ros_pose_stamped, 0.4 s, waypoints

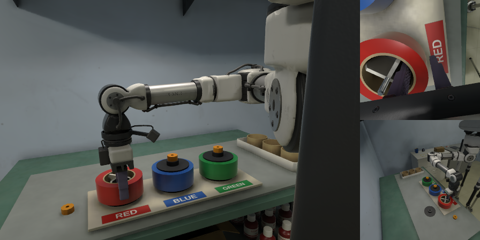R 609 166 864, 1 0 -100, -100 7 -1, 34. Base. Camera 87 255 1140, 88 -42 -21, -44 -90 -4
pose: {position: {x: 0.6092, y: 0.1661, z: 0.8636}, orientation: {x: -0.682, y: 0.732, z: -0.003, w: 0.003}}
gripper: {position: 0.0337}
base: {forward: 0.0000, left: 0.0000, turn_left: 0.000}

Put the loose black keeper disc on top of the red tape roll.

pose: {position: {x: 0.6110, y: 0.1661, z: 0.9219}, orientation: {x: -0.682, y: 0.732, z: -0.003, w: 0.003}}
base: {forward: 0.0000, left: -0.0001, turn_left: 0.000}
